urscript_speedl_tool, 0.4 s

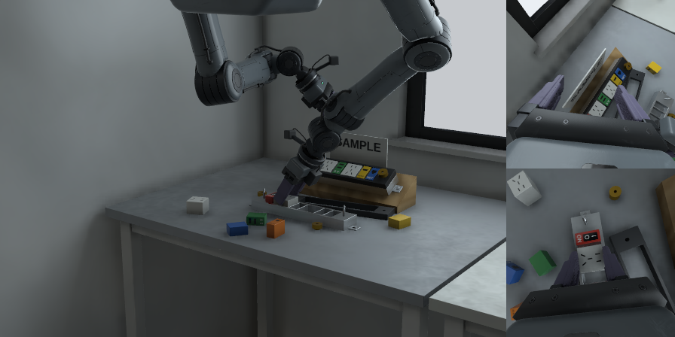R 78 564 1855, -43 84 34, 63 0 78, 44. L 236 397 2018, 68 73 -3, -21 16 -96, 94. Base. Camera 611, 0 26 97, 100 1 0

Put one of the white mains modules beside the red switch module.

speedl(in_tool([0.000, 0.000, 0.000, 0.00, -0.01, -0.01]), a=5) # right
rq_move(107) # right
speedl(in_tool([0.000, 0.000, 0.000, 0.00, 0.00, 0.00]), a=5) # left
rq_move(0) # left
set_base([0.000, 0.000, 0.000])
